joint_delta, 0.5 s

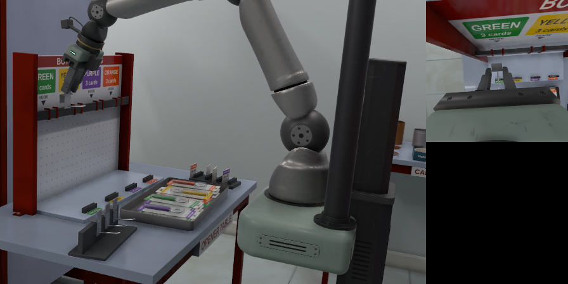R joints -1 23 5 87 -6 46 8, 668 51 1124, 42 0 -91, 2 -100 1, 25. Torso joints 527. Base. Camera -153 1232 1279, 32 -93 -19, -94 -34 7

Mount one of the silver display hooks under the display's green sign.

R500528499461500512497475 B500500500
